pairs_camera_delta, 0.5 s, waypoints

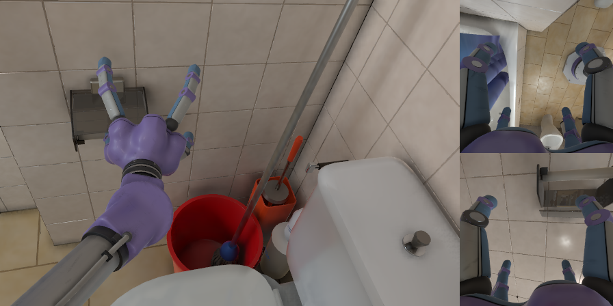R -152 -92 716, -9 -67 73, -60 -55 -58, 195, tips 0 -110 179, 110 0 179, 0 109 179, -109 0 179. L -626 -212 642, -15 63 76, 92 38 -13, 195, tips 0 110 179, 110 0 179, 0 -110 179, -110 0 179. Camera 1272, 16 -63 -76

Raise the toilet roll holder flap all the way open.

R: position x=+5 y=-46 z=-41 rotation rx=+7.0 ry=+0.1 rz=+0.7 index index_x=-1 index_y=+0 index_z=+0 ring ring_x=+0 ring_y=+0 ring_z=+0 | L: position x=+0 y=+0 z=+0 rotation rx=+0.0 ry=+0.0 rz=+0.1
